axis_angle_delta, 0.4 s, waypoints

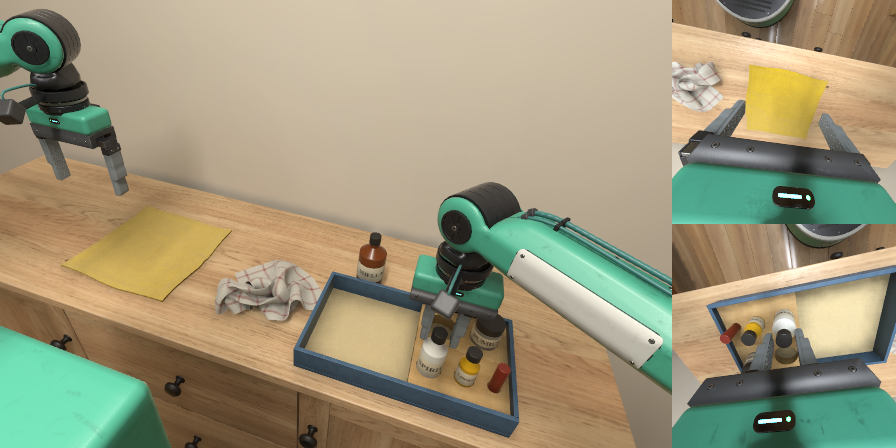R 479 -325 109, -1 -1 -100, 0 100 -1, 32. L 480 273 226, 0 0 -100, 0 100 0, 110. Base. Camera 71 -267 561, 78 22 -58, 32 -95 7

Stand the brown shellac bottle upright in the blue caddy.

right position: 0.0 0.1 0.2; rotation: 0.30 -0.93 -0.20 0.1; gripper: 4.4
left position: 0.0 0.0 0.0; rotation: -0.17 -0.98 -0.06 0.1
